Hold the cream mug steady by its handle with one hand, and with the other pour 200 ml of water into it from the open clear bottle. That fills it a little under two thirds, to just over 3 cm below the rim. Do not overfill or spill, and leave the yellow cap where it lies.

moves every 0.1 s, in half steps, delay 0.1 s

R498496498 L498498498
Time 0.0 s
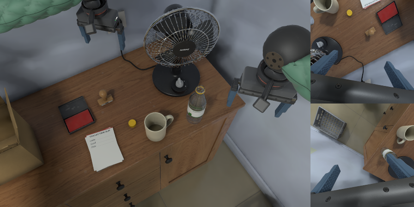C560 R559646331500600500404500528110e628607226 L455654397500600500404500527110e339614347

L498496498e513488505
Le507462505
Le507450505
Re495502515 Le509446504
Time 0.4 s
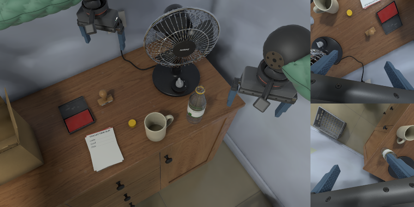C560 R559646331500600500404500528110e628607226 L455654397500600500404500527110e338607347

Re497502513 Le511442504
Le511446502
Le517444502
Le519448502
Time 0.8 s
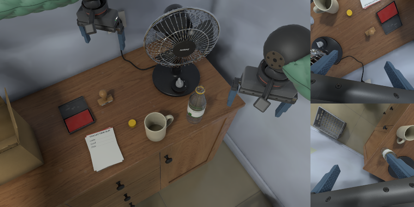C560 R559646331500600500404500528110e628606226 L455654397500600500404500527110e338593347

Le523444501
Le525444501
R497498497 Le524444499
Le529448500
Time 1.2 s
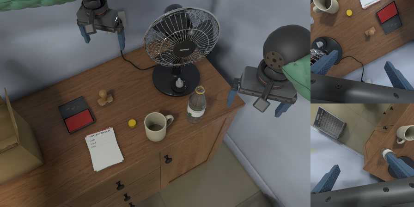C560 R559646331500600500404500528110e628606226 L455654397500600500404500527110e340580345

Le528450498
Le529462500
hold
hold
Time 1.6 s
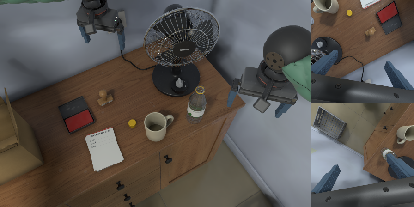C560 R559646331500600500404500528110e628606226 L455654397500600500404500527110e342570344

hold
hold
hold
R498498500502496502500 L505498493500502500500
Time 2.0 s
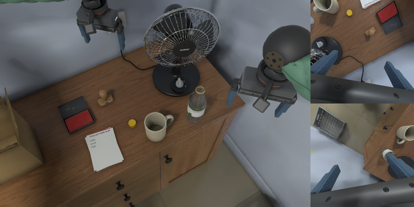C560 R559647331500600500404500528110e628606226 L455654397500600500404500527110e342571344

R498500502505492505500 L511498487498504502500
R499506506511486512500 L522498481497508505500
R500514510518480516495 L534496476497510505491
R500530516525470521500 L547494465495514507500e565500516
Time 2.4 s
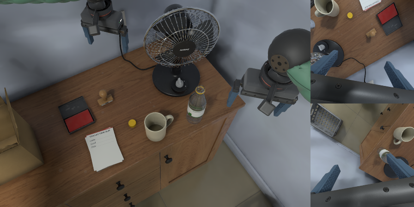C560 R559649333492599507402491517109e629609221 L460654394497600498405498532110e347570346

R498544519530464524491 L558492456494518510478e582494516
R495560524534462525500 L571488451492522512500
R492572528540462524494 L578486447491524512483
R489584533544462523500 L582486445489524513500e610506514
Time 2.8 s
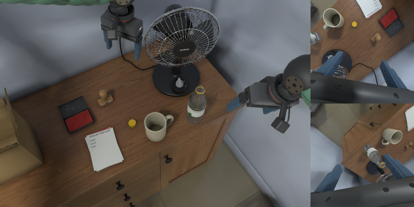C560 R558661338470592525405473486094e631616211 L475652384488599494412492547071e364568348

R487590534546464520495 L579486443488526511482e611504510
R483592535550466520500 L579486443486528511500e614508507
R477592536551466517500 L579488443484528512486e618516504
R473592537553468515500 L581496441483530514500e626528502
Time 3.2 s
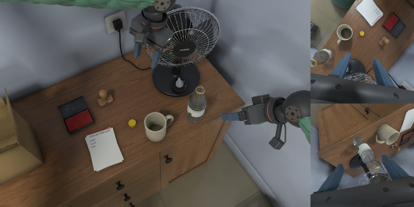C560 R555681346449574543417471452089e631627205 L493650373477597487424491564039e385567349

R472586537555472514500 L575504444481532515500e625534498
R471574535552476513500 L561518453478532513500e612538495
R468564532549480509500 L541530464480530511500e591546496
R468548530545486508500 L523536474482524510500
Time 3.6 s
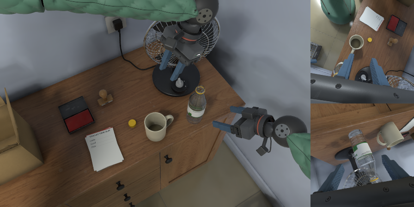C560 R550698353433550555431486429089e626645205 L507654363464591480441495581039e405573349

R471532525538490506500 L509538484485520507500
R477518515528494504500 L500530490489514505500
R483508508519496502500 L497520495494508501500
R493500504511498502500 L497508497498504500500
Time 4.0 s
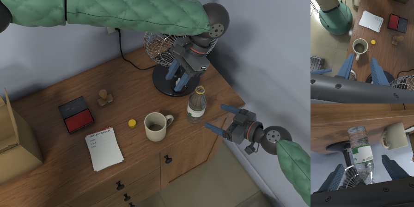C560 R546703357429536560435499424089e621659204 L508661361458588476450500587039e410579349

hold
hold
hold
hold
hold
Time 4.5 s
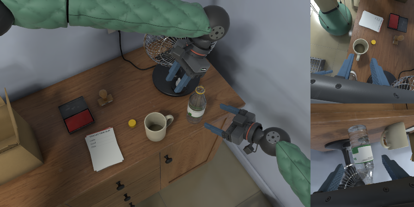C560 R546703358428534561435500424089e620661204 L509662361458588476451500587039e411580349

R496496499
R491492498 L493494497
L493494497
R496494499 L493496497
hold
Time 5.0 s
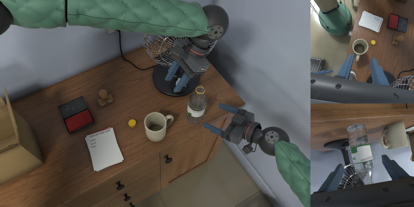C560 R545703357428534561435500424089e620660204 L508661361458588476451500587039e410580349

hold
R491500506500500498497
R483504514
R465510528500500500500e482520547
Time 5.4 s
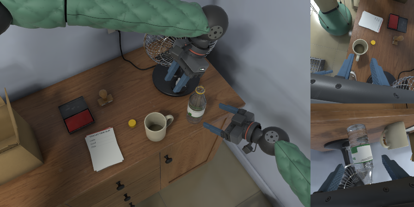C560 R544703359428535561435500424086e620661206 L508661361458588476451500587039e410580349

R455516539500500500497
R449516544
R452514540500500500497
R460510532
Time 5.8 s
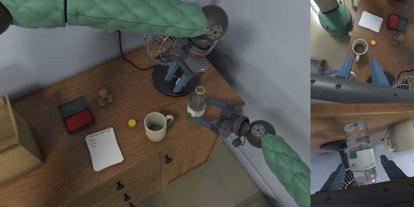C560 R535707367428534561435500424080e615665217 L508661361458588476451500587039e410580349

R466506524500500500497
R475502518
R480502513500502498497e486510530
R489500507e490506521 L498496498
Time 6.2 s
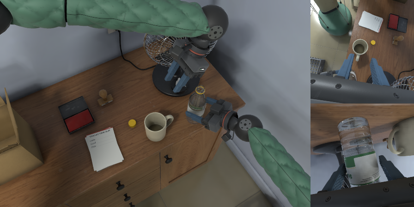C560 R529709372428534560436500424074e613667222 L508661361458588476451500587039e410580349

R494498501500500500497e491508514
hold
R498496498502500500497
hold
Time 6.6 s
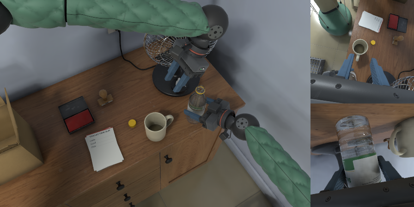C560 R528709373428534561435500424068e613667223 L508661361458588476451500587039e410580349

R498496498500500500497
hold
R498496498500500500497
hold
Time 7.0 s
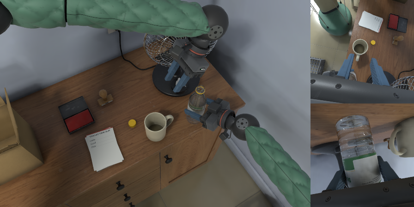C560 R528709373428534561435500424063e613667223 L508661361458588476451500587039e410580349

R498496498500500500497
hold
hold
R500496498500500498497
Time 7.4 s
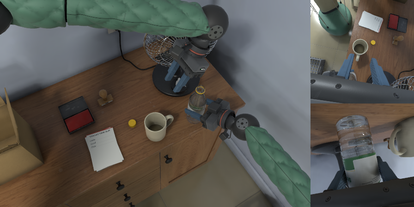C560 R528709373428534561435500424061e612667223 L508661361458588476451500587039e410580349

hold
R502496498
hold
hold
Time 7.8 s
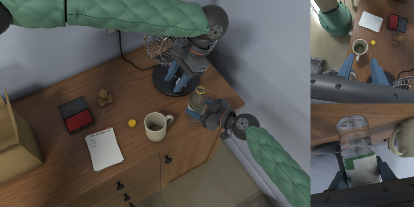C560 R529709373428535561435500424060e613667222 L508661361458588476451500587039e410580349

hold
R497488497
R495478495
R489462488
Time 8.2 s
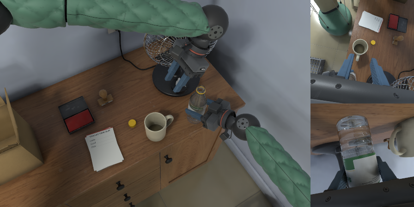C560 R529709372428535561435500424060e613666222 L508661361458588476451500587039e410580349

R483454477
R469456452496496499500e517468494
R453472429487494499500e521462491
R443486412479492499500e521456493
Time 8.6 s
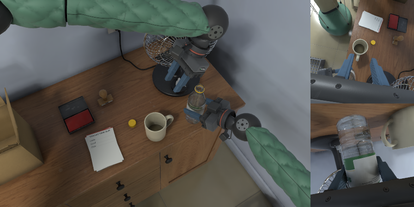C560 R524701365428536559436498423060e618657219 L508661361458588476451500587039e410579349

R438500405473490500500e516462498
R435504404467488501500e513466503
R440510409465488500500e506476509 L498500498
R444512414465488500500e501484514 L498508498
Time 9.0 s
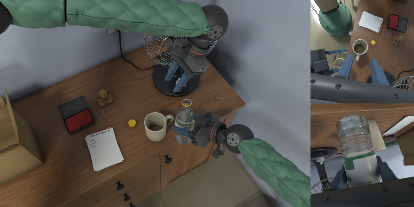C560 R512702346424547545442482421060e622648218 L508661361458588476451500587039e410580349

R448512424465490500500 L498518498498500502500
R451510429463490500500 L498540498497500505500
R457508438463490500500 L500560498497500507500e540548497
R461508447463492500500 L500578498497500507500e544558496
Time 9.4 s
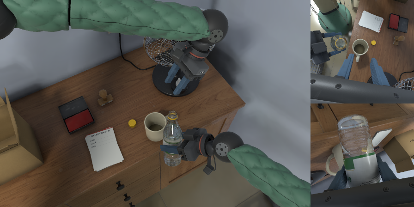C560 R502705330422556526447462424060e623645221 L508668361456586475451500587039e413585349

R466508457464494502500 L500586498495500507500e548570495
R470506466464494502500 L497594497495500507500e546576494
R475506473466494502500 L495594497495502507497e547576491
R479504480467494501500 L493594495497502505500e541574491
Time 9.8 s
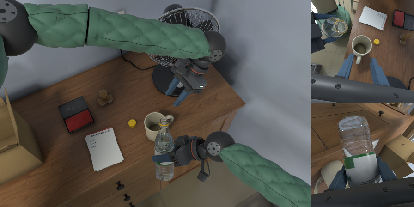C560 R496707322420560508451443434060e621645226 L508687361451583472451500587039e419597349

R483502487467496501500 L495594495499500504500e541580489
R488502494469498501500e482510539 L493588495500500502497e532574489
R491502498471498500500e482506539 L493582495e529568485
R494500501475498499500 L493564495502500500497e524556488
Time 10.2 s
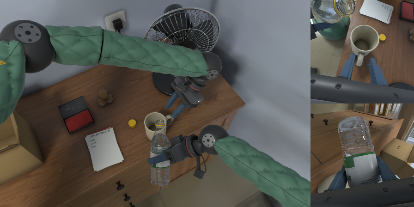C560 R493709320420559492453429448060e618646233 L508707360449581471451500587033e423609348

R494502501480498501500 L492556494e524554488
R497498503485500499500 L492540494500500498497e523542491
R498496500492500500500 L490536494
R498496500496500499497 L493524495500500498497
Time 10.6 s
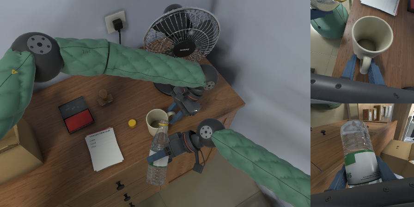C560 R493710320420557484453422458059e617646237 L507718360448581471452500588027e425615347

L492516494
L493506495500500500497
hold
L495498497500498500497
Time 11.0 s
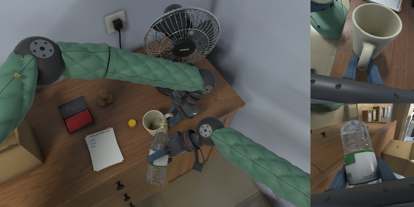C560 R492710320420557483453422459059e616646237 L506721360448581472452500588022e425617347

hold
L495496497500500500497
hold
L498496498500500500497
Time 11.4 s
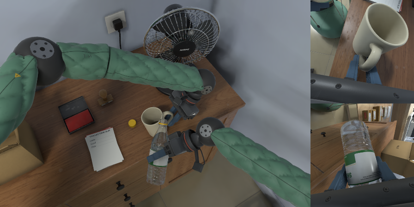C560 R493710320420557483453422459059e616646237 L506721360448581472452500588017e425617347

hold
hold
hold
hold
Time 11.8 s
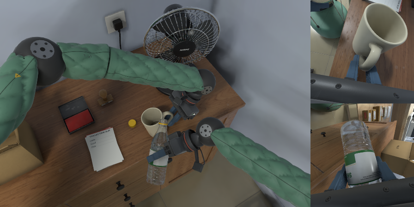C560 R493710320420557483453422459059e616646237 L506721360448581472452499588017e425617347

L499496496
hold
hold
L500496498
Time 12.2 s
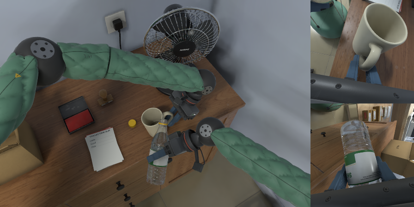C560 R493710320420557483453422459059e616646237 L506721359448581472452499588017e425617346

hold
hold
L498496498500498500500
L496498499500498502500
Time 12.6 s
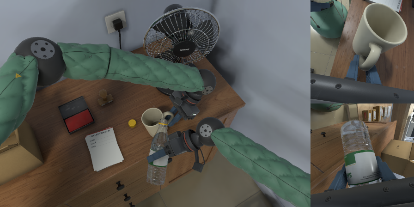C560 R493710320420557483453422459059e616646237 L506721359448581472452499588016e425617346

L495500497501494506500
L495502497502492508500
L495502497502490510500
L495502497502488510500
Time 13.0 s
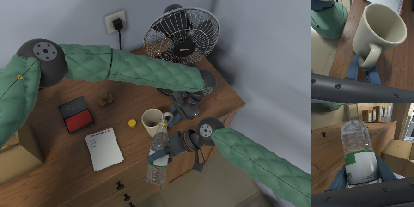C560 R493710320420557483453422459059e616646237 L506722359446579470448496585016e428618346

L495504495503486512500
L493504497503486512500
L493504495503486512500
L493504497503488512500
